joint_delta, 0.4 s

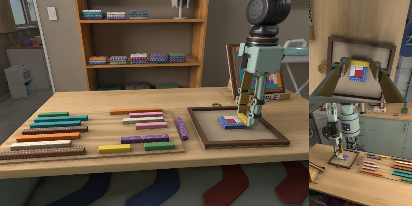R joints -15 46 113 0 21 -73, 715 179 47, -1 0 -100, -100 3 1, 68. Torso joints 223. Base. Camera 105 560 371, 91 -7 -40, -8 -100 0

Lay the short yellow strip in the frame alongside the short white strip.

R498509502501485501490
